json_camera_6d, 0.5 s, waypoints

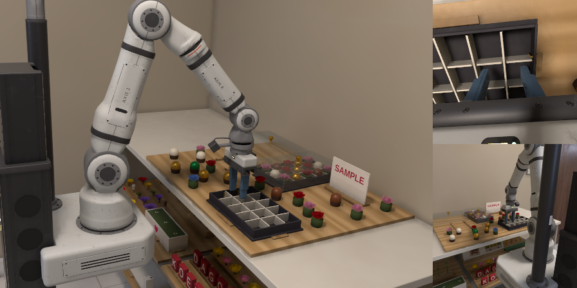R 63 136 1407, -6 95 32, -46 -31 83, 50. Base. Camera 1404, 6 -95 -31
{"arm": {"position": [0.063, 0.136, 1.407], "rotation": [-0.884, 0.096, -0.458, -0.463, -0.307, 0.831], "gripper": 0.050}, "base": [0.000, 0.000, 0.000]}

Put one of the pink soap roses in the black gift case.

{"arm": {"position": [0.097, 0.053, 1.381], "rotation": [-0.891, 0.115, -0.439, -0.452, -0.301, 0.840], "gripper": 0.050}, "base": [0.000, 0.000, 0.000]}
